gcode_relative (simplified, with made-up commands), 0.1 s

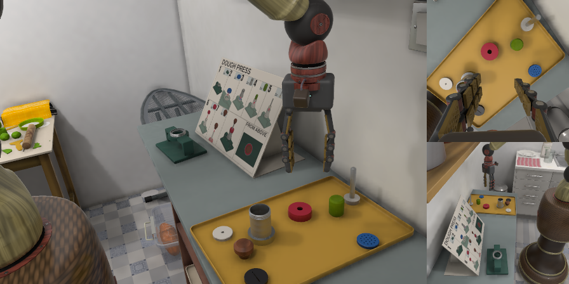R 635 -33 181, -1 0 -100, 79 -62 0, 60. Camera 260 -627 574, 26 86 -43, 94 -34 -11

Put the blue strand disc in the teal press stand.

G91 G1 X11.9 Y-14.7 Z-14.3 A0.4 B0.2 C5.3 S60.5
